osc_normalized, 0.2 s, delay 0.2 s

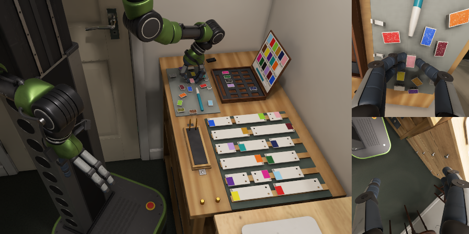R 179 -233 1044, 36 -4 -93, 93 -9 36, 126, tips 0 -75 146, 12 74 147, -12 74 147. L 211 481 844, 0 0 -100, -79 -61 0, 18, tips 0 19 146, 12 -16 147, -12 -17 147. Base. Camera 536 -556 1708, -25 65 -71, 93 38 2

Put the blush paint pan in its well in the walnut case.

[0.002, 0.002, 0.000, 0.000, 0.000, 0.000, -1.00, 0.000, 0.000, 0.000, 0.000, 0.000, 0.000, 0.000, 0.000, 0.000, 0.002, 0.005, 0.032, 0.000, 0.000, 0.000, 0.99, 0.000, 0.000, 0.000, 0.000, 0.000, 0.000, 0.000, 0.000, 0.000, 0.000, 0.000, 0.000]
